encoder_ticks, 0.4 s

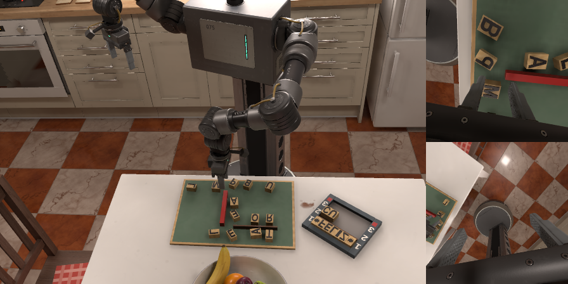R joints 156 42 -125 129 -72 44 -170, 371 -302 1191, 0 0 -100, -34 -94 0, 110. L joints 86 15 -111 105 -70 -9 105, 450 114 813, -1 0 -100, 96 27 0, 41. Torso joints 734. Camera 1389 721 1999, -62 -42 -66, -48 87 -10
3827,2526,626,3520,1229,2553,109,110,3026,2222,788,3242,1253,1946,3237,41,734

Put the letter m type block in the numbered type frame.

3827,2526,627,3520,1229,2553,109,110,3011,2166,796,3192,1246,1945,3276,41,734
